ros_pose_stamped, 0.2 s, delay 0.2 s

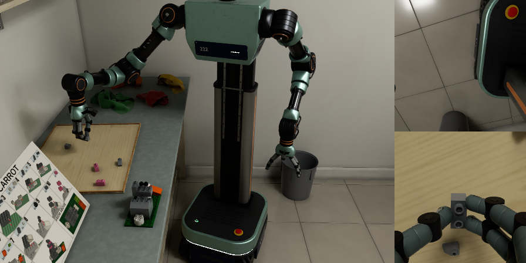R 492 -470 902, -2 1 -100, 100 8 -2, 10, tips 0 -15 145, 12 13 146, -12 10 146. L 66 299 637, 0 0 -100, 0 -100 0, 126, tips 0 75 145, 12 -74 147, -12 -74 147. Base. Camera 1590 499 1681, -81 -34 -49, -38 93 -2
right_pose: {position: {x: 0.4924, y: -0.4695, z: 0.9016}, orientation: {x: -0.678, y: -0.735, z: 0.002, w: 0.009}}
right_gripper: {position: 0.0095}
right_thumb: {thumb_x: 0.0000, thumb_y: -0.0152, thumb_z: 0.1446}
right_index: {index_x: 0.0115, index_y: 0.0125, index_z: 0.1460}
right_middle: {middle_x: -0.0115, middle_y: 0.0103, middle_z: 0.1461}
left_pose: {position: {x: 0.0658, y: 0.2993, z: 0.6372}, orientation: {x: 1.000, y: -0.002, z: -0.002, w: 0.000}}
left_gripper: {position: 0.1261}
left_thumb: {thumb_x: 0.0000, thumb_y: 0.0751, thumb_z: 0.1454}
left_index: {index_x: 0.0115, index_y: -0.0741, index_z: 0.1465}
left_middle: {middle_x: -0.0115, middle_y: -0.0741, middle_z: 0.1465}
base: {forward: 0.0000, left: 0.0000, turn_left: 0.000}

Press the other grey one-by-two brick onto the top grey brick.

right_pose: {position: {x: 0.5325, y: -0.3952, z: 0.9124}, orientation: {x: -0.416, y: -0.909, z: -0.006, w: 0.014}}
right_gripper: {position: 0.0000}
right_thumb: {thumb_x: 0.0000, thumb_y: 0.0091, thumb_z: 0.1321}
right_index: {index_x: 0.0115, index_y: -0.0052, index_z: 0.1382}
right_middle: {middle_x: -0.0115, middle_y: -0.0082, middle_z: 0.1369}
left_pose: {position: {x: 0.0659, y: 0.2995, z: 0.6371}, orientation: {x: 1.000, y: -0.001, z: -0.002, w: 0.000}}
base: {forward: 0.0001, left: 0.0000, turn_left: 0.000}
